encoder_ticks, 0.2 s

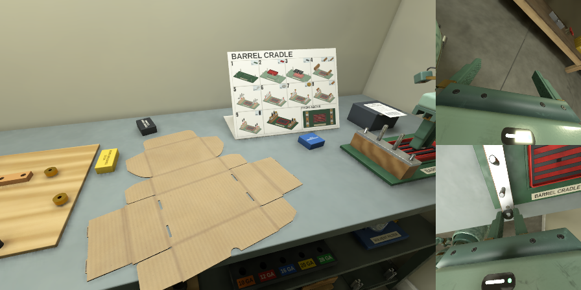R joints 143 74 -118 68 -129 127 -53, 491 -601 968, 0 0 -100, 1 -100 0, 21. L joints -1 26 -47 36 78 -77 45, -113 357 383, -86 -8 -51, -27 91 31, 110. Torso joints 184. Base. Head -14 34. Camera 224 -22 1234, 80 -20 -56, -25 -97 0
3676,2888,710,2822,578,3491,1443,21,2033,2343,1515,2456,2937,1167,2564,110,184,0,0,2048,1886,2439

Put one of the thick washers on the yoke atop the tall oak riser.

3668,2900,714,2839,581,3479,1457,0,2033,2343,1516,2456,2937,1167,2564,110,184,0,0,2048,1886,2439
